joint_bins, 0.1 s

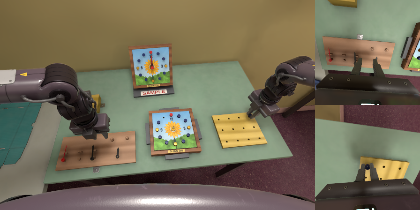R joints 94 60 -124 78 -60 8 2, 489 -441 34, 0 0 -100, -95 -30 0, 13. L joints 104 57 -120 128 -70 -6 -16, 353 215 111, 0 0 -100, 10 -99 0, 32. Torso joints 759. Base. Head 0 56. Camera 127 -1 657, 55 0 -83, 0 -100 0

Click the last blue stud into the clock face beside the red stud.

132 128 132 137 122 125 135 0 128 128 128 128 128 128 128 74 128 128 128 128 128 128
